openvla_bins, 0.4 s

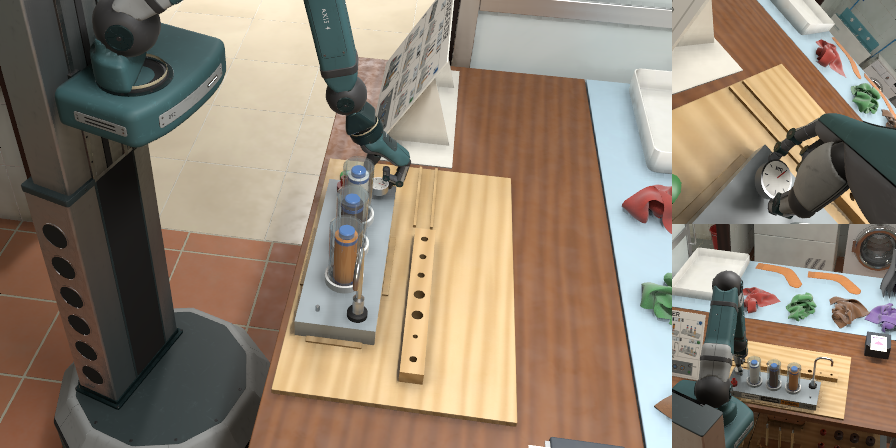R 93 -77 1638, -19 73 65, 98 16 10, 18, tips 3 21 125, 29 63 125, 7 45 69. Base. Camera 1096, 3 -75 -66

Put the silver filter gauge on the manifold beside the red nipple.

128 128 128 128 128 128 22 132 129 127 125 129 128 128 128 128 128 128 128
